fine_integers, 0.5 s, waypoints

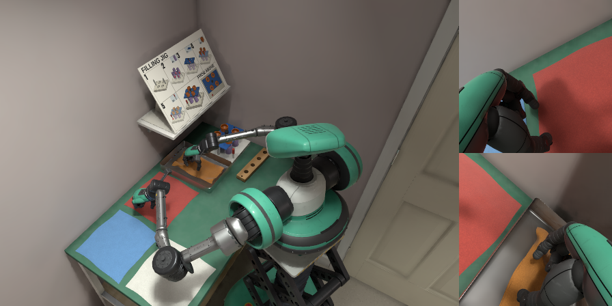R 602 99 69, 0 2 -100, 90 43 1, 30, tips 15 16 125, 15 77 126, 7 43 74, -10 40 66, -21 39 60. L 539 385 55, 3 -3 -100, -84 -54 -1, 23, tips 15 -20 124, 15 -72 125, 6 -43 74, -10 -40 66, -22 -39 59. Base. Camera -395 659 1273, 56 -44 -70, -61 -79 1
60245,9921,6891,-16636,-26487,-248,2964,1530,1565,12475,1508,7735,12573,653,4323,7385,-976,4004,6616,-2124,3909,5962,53889,38478,5523,27514,-14966,615,2260,1515,-2007,12424,1523,-7192,12532,632,-4342,7442,-1033,-4043,6566,-2163,-3917,5944,0,0,0

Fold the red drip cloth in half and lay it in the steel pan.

59663,17461,7603,-14619,-27387,-457,1611,1516,2714,12378,1516,6553,12475,655,4322,7284,-976,4004,6417,-2124,3909,5862,53879,38441,4799,27510,-14971,626,1489,1517,-2311,12402,1537,-6914,12500,586,-4332,7487,-1006,-3940,6591,-2099,-3913,6026,-1,10,-5
